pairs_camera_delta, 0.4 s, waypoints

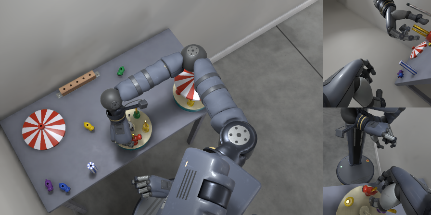R -112 108 1328, 18 17 97, 4 98 -18, 21, tips 15 22 124, 15 73 125, 6 43 74, -10 40 66, -21 39 59. L -88 290 1262, -81 34 48, 59 50 64, 25, tips 16 -19 107, 17 -75 107, 6 -43 74, -10 -40 66, -21 -39 59. Base. Camera 2216, 4 -35 -94

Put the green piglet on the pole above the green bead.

R: position x=-30 y=-33 z=-53 rotation rx=-0.1 ry=+0.9 rz=+2.3 grip=+1 thumb thumb_x=+0 thumb_y=+0 thumb_z=+0 index index_x=+0 index_y=-1 index_z=+0 middle middle_x=+0 middle_y=+0 middle_z=-1 ring ring_x=+0 ring_y=+0 ring_z=+0 little little_x=+0 little_y=+0 little_z=+0 | L: position x=+0 y=+0 z=+0 grip=-1 thumb thumb_x=+0 thumb_y=-1 thumb_z=+0 index index_x=+0 index_y=+0 index_z=+0 middle middle_x=+0 middle_y=+0 middle_z=-1 ring ring_x=+0 ring_y=+0 ring_z=+0 little little_x=+0 little_y=+0 little_z=+0 | base forward=+0 left=+0 turn_left=+0.0
